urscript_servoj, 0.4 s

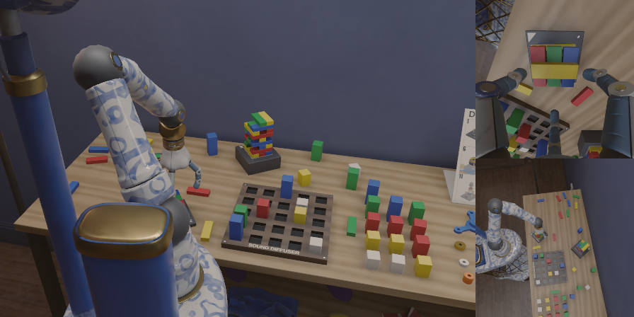R joints -56 29 -58 126 37 44 -23, 415 43 96, -1 0 -100, 100 -6 -1, 99, tips 0 -58 147, 49 29 146, -50 28 146. Torso joints 524. Base. Camera -674 -199 915, 84 5 -54, 6 -100 0
servoj([-0.9772, 0.5136, -1.0130, 2.1923, 0.6406, 0.7760, -0.3999])
rq_move(78)
set_thumb([0.000, -0.058, 0.147])
set_index([0.049, 0.029, 0.146])
set_middle([-0.050, 0.028, 0.146])
set_torso([0.524])
set_base([0.000, 0.000, 0.0000])

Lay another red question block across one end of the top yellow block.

servoj([-0.8372, 0.6138, -0.9332, 1.9376, 0.6219, 0.9182, -0.5634])
rq_move(77)
set_index([0.050, 0.029, 0.146])
set_middle([-0.050, 0.029, 0.146])
